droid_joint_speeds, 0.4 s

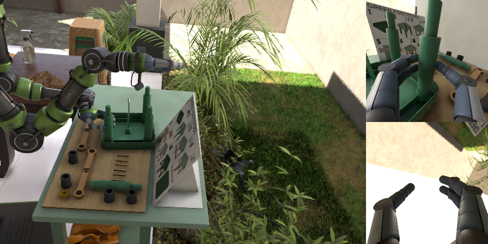R joints -3 19 126 -27 -52 -101, 700 -190 485, 93 31 -20, -36 84 -40, 49, tips 0 -34 146, 12 33 147, -12 33 147. L joints 1 -9 88 91 -89 -11, 488 17 111, 67 -74 1, -74 -67 0, 30, tips 0 24 144, 12 -23 147, -12 -23 146. Torso joints 645. Base. Camera 512 -1179 950, 20 81 -56, 98 -17 10

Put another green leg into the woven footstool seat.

[0.00, -0.01, 0.02, 0.00, 0.00, 0.00, 0.60, 0.000, 0.000, 0.000, 0.000, 0.000, 0.000, 0.000, 0.000, 0.000, 0.09, -0.11, 0.12, -0.01, -0.08, 0.03, 0.67, 0.000, 0.028, 0.006, 0.000, -0.027, 0.004, 0.000, -0.026, 0.003, 0.001, 0.000, 0.000, 0.000]
